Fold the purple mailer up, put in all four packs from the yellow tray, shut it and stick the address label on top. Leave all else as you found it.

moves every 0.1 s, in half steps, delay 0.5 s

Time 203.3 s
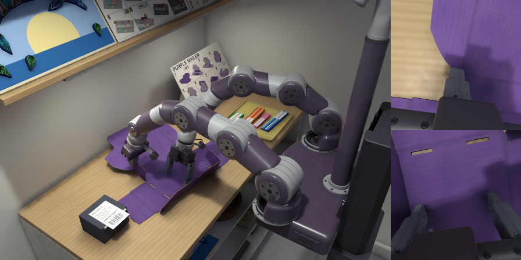C534 R476741514476594475428500570094e536637520 L432729523475593525570500571000e494637473

L539504461
L538510462
L537514465
L531516471
L524516478
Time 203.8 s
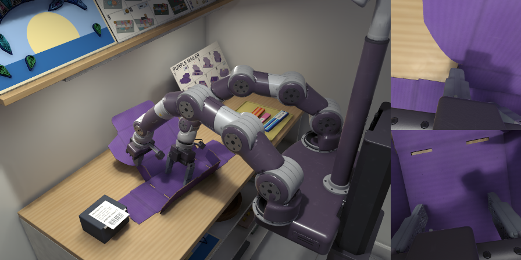C534 R476741514476594474428500570094e536637520 L439723516474593526570500571000e498626468

L518514484
L511510491
R506516501 L507510496
R513498509 L505510497
R524472520502500499472
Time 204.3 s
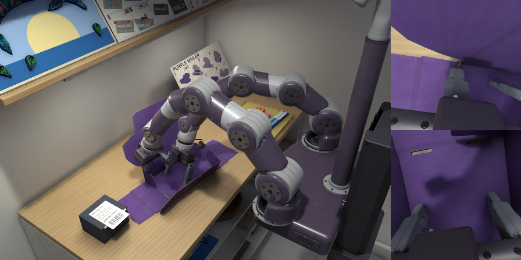C534 R476741514476594475428500570094e536637520 L448724508475594525570500571000e502621465

R534438531504500500500
R537418536507500496500
R547418541513500487500
R558426546519500481500
R570438550524500478500
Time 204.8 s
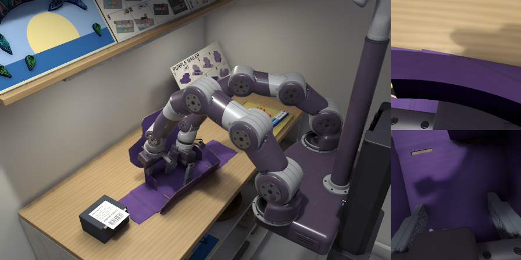C534 R477740516476594475428501570094e538635520 L449725506475594525570500571000e502620464

R577452551526500474500
R583472545523500476500
R581492539519500481500
R560514531511500488500
R529528524
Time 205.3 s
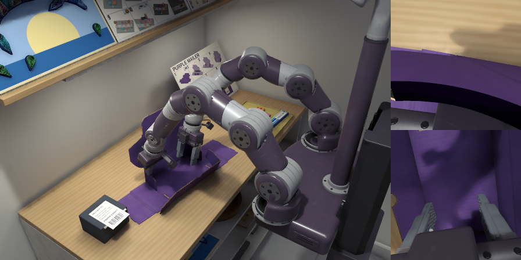C534 R491720527486598487428499570066e548617521 L449725506475594525570500571000e502620464

R504528521
R490518518
R485510517
R485510517
R486512516
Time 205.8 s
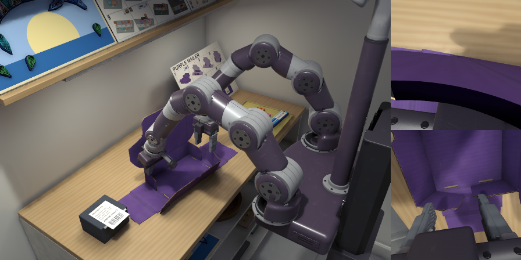C534 R507719536499600499428500570066e553613522 L449725506475594525570500571000e502620464

R490512511
R493512507
R494512506
R498514501
R502514499
